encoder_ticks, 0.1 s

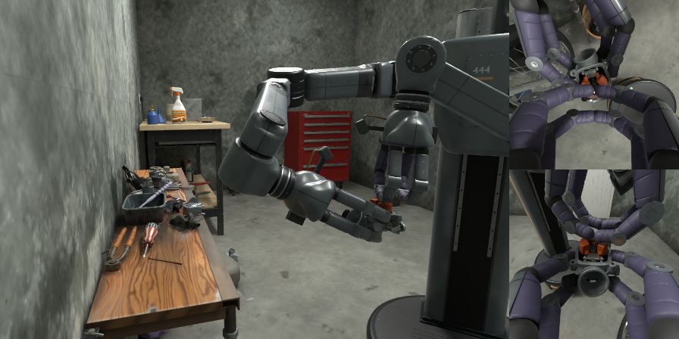R joints 85 58 -99 81 151 -97 -24, 527 -233 120, -55 71 -44, 77 64 8, 53, tips 22 -37 176, 22 35 175, -22 11 174, -22 -17 173. L joints 51 -2 -63 103 48 -115 101, 502 -194 154, 9 -9 -99, -94 -33 -5, 1, tips 22 10 156, 22 -10 156, -22 -7 154, -22 7 154. Torso joints 488. Camera 1171 -130 337, -86 -47 -18, -48 88 0
3015,2712,921,2971,3761,947,1779,53,22,-37,176,22,35,175,-22,11,174,-22,-17,173,2632,2022,1336,3223,2589,736,3203,1,22,10,156,22,-10,156,-22,-7,154,-22,7,154,488

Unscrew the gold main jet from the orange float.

3015,2712,921,2969,3763,945,1778,38,21,-12,168,24,4,163,-20,-3,169,-21,-9,171,2631,2018,1329,3225,2594,737,3478,0,22,-4,147,22,13,140,-22,12,142,-22,-12,142,488
